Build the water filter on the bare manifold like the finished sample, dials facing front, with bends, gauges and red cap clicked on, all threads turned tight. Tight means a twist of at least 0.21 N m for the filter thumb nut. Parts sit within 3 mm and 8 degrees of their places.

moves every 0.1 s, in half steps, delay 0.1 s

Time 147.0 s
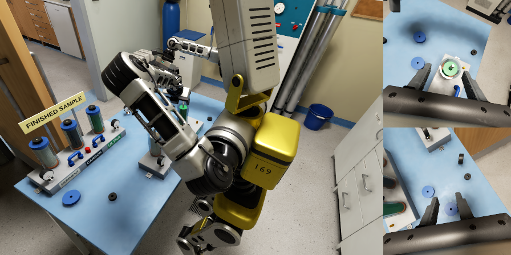C541 R459636484462585464432501573036e547594484 L494629439513580558597500477067e465552344

R409538468497518506500 L433488421496486500500e485478419
R409536468495518507500 L433492421494486501500
R411540467495518507500 L433496421494486501500
R414544468497518506500 L435498420496486500500
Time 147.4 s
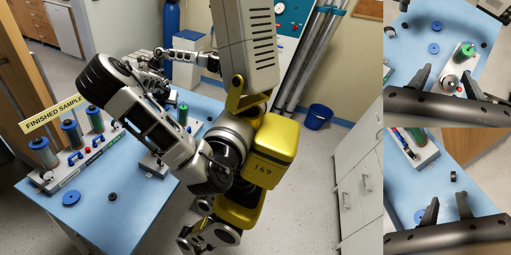C541 R439644477454582467442501582036e532598477 L479626422507582556599500488067e461549326

R420548471497516506500 L434500418496488500500
R430552477499514507500 L432500419494486501500
R456548486498512505500 L433502421494486501500
R481534495499508503500 L436502421494486501500
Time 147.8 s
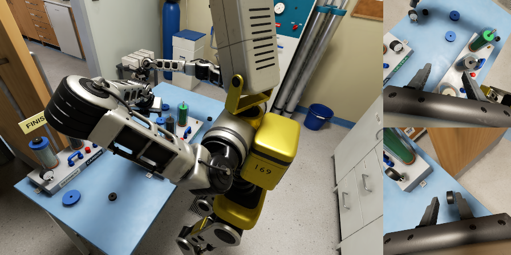C541 R422655471447580471452500588036e520604468 L464626404501584554600500498067e458552306

R496518500 L435500420495486498500e493542413
L433500421495486498500e491560409
L432500419496486500500e497564417
L433500421494486501500e507556425
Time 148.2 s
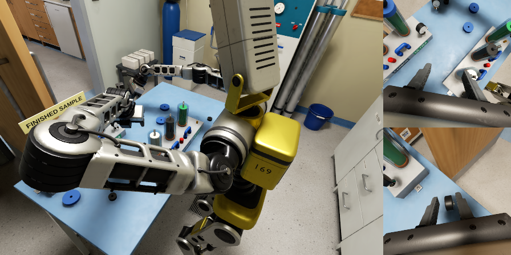C541 R421659471446579472454500589036e520605467 L449626387496586551600499509067e457563287

L436498421493486499500e515540437
L440496428495488498500e516536447
L455494447497490499500e512530464
L472496465498494501500e508522477
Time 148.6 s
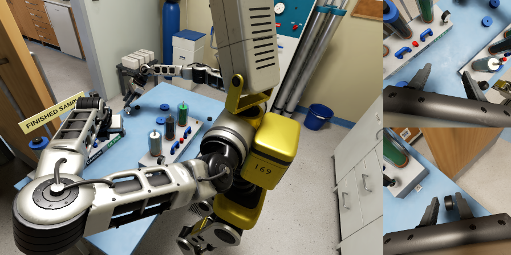C541 R421659471446579472454500589036e520605467 L435626370492588547598499519067e460572275

L487498484
L495500496
L500500500
hold
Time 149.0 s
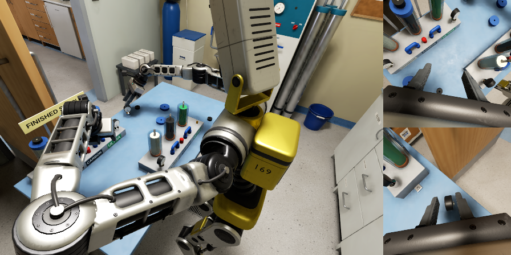C541 R421658471446579472454500589036e520605467 L433625367490588546598500520067e461574273

hold
hold
R500514500500504500500
R499530498500506500500
R499542498
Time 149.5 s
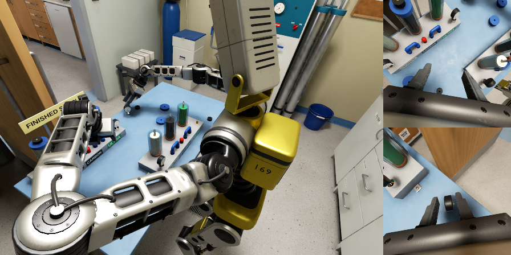C541 R421662471445579473456500590036e520607467 L433625367490588546598500520067e461573273

R500546500500500500493
R500538500
R499528498
R500514500
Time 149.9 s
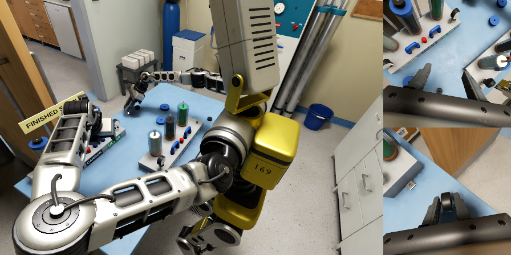C541 R421670471445579473456500590029e519611464 L433625367490588546598500520067e461573273

hold
hold
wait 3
R500500500500500500471
hold
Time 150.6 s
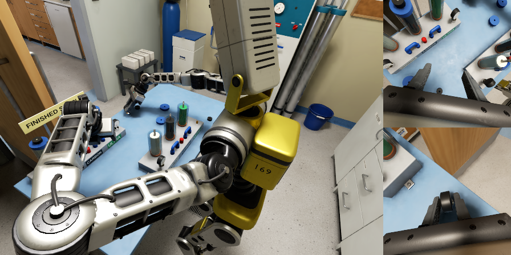C541 R421670471445579473456500590029e519612464 L433625367490588546598500520067e461573273

hold
hold
R500492500
R500476500
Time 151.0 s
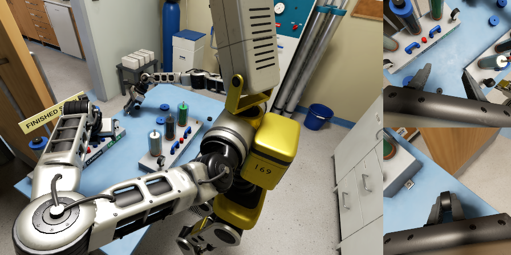C541 R421670471445579473456500590017e519611465 L433625367490588546598500520067e461573273

R512454498500496500500
R536436491500492500500
R559426488498488501500
R576430485500486500500
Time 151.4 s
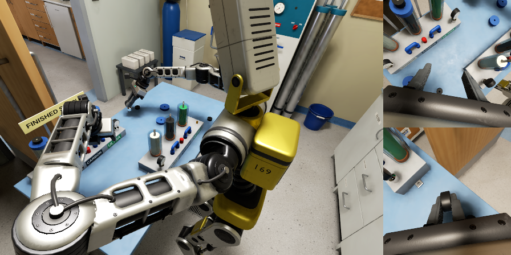C541 R428657469446579470452500587017e529604474 L433625367490588546598500520067e461573273

R583434481500486500500
R587438479499486498500e583460543
R591442479497486499500
R594446480497486499500
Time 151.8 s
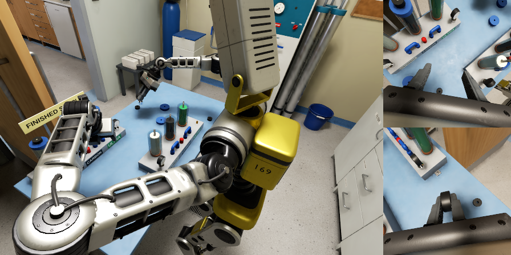C541 R447643465449579465443499582017e547596484 L433625367491588546598500520067e461574273

R594448480499486498500
R594450480499486498500
R596454479500486500500
R598454478500486500500
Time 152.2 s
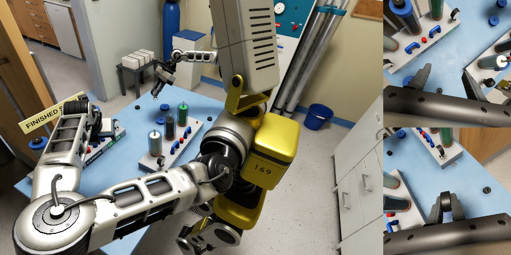C541 R468633460453579461435499576017e566593488 L433625367490588546598500520067e461574273

R598456478499484498500
R598458480499484498500
R600462479499486498500
R602464478499486498500
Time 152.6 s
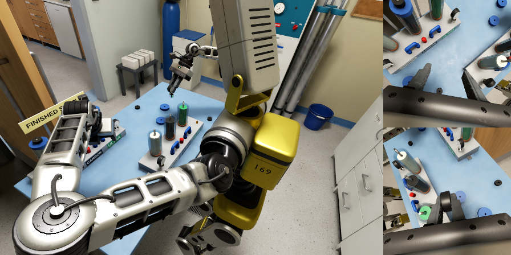C541 R490624455457579456428500569017e584593486 L433625367490588546598500520067e461574273

R603468479500486500500
R603474479498486501500
R597486481497486499500
R582504482499488498500
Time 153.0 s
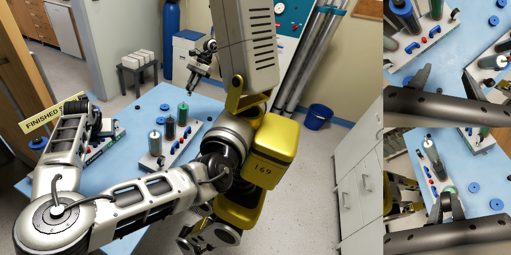C541 R512618450462579452422499562017e602594481 L433625367490588546598500520067e461574273

R557528487499488498500
R528554493500488500500
R509578500500488500500
R503596501500488500500
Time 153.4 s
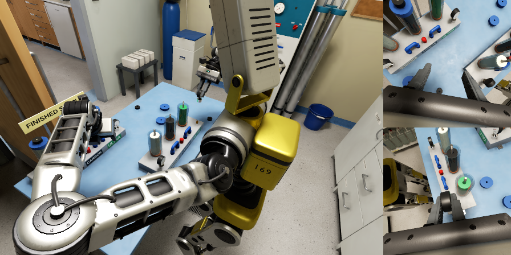C541 R520630448466579449416500555017e610596477 L433625367490588546598500520067e461574273

R502602499500488500500
R502602499500488500500
R503586501500490500500
R503560501502494499500
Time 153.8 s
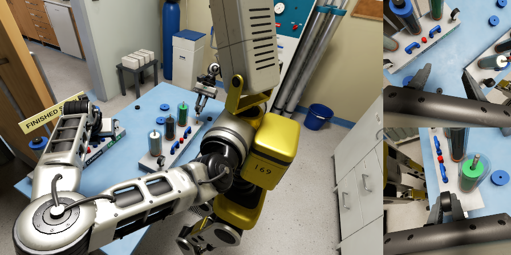C541 R520651448471578445412500547017e607596478 L433625367490588546598500520067e461574273

R500534500
hold
R501502502500500500500
hold
